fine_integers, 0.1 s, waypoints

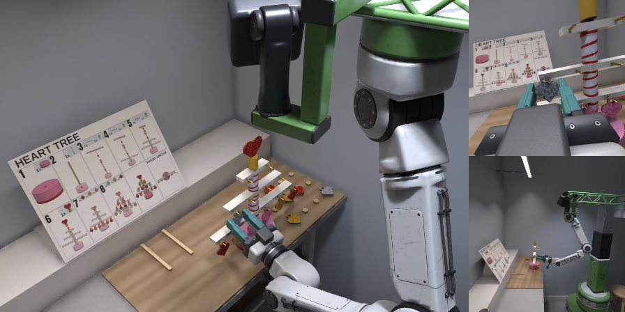R 668 -3 177, 96 -24 18, -24 -97 0, 43. Base. Camera 169 640 962, 50 -64 -58, -81 -59 -4
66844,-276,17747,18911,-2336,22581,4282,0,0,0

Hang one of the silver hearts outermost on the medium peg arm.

67111,-347,17602,19007,-2335,22553,3781,0,-39,5
